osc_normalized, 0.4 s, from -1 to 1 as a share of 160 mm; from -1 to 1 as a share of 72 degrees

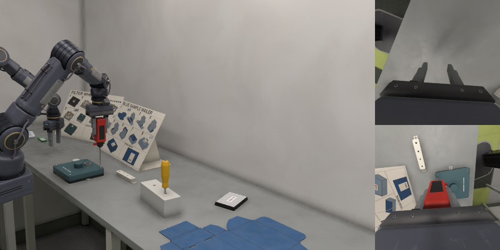R 491 -210 209, 0 0 -100, -94 33 0, 42. L 529 154 78, 0 0 -100, 96 27 0, 50. Base. Camera -678 -1422 651, 82 52 -24, 55 -84 4

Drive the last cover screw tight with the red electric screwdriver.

[-0.004, -0.002, -0.010, 0.000, 0.000, 0.000, 0.49, 0.000, 0.000, 0.000, 0.000, 0.000, 0.000, 0.08, 0.000, 0.000, 0.000]
